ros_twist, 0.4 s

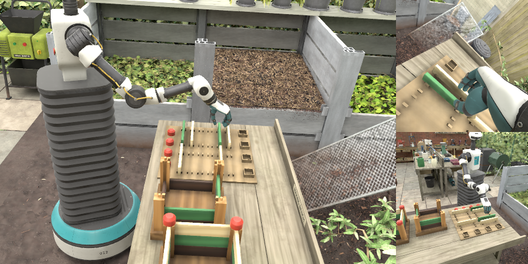R 617 -389 119, -1 1 -100, 98 -17 -2, 28, tips 15 25 124, 21 68 125, 4 69 125, -12 69 122, -28 71 109. Base. Camera -39 -1826 1045, 30 79 -53, 94 -32 5

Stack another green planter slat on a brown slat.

twist: {linear: {x: 0.016, y: 0.020, z: -0.069}, angular: {x: -0.01, y: -0.01, z: -0.01}}
gripper: {position: 0.028}
thumb: {thumb_x: 0.000, thumb_y: 0.000, thumb_z: 0.000}
index: {index_x: 0.000, index_y: 0.000, index_z: 0.000}
middle: {middle_x: 0.000, middle_y: 0.000, middle_z: 0.000}
ring: {ring_x: 0.000, ring_y: 0.000, ring_z: 0.000}
little: {little_x: 0.000, little_y: 0.000, little_z: 0.000}
cmd_vel: {linear: {x: 0.000, y: 0.000}, angular: {z: 0.000}}
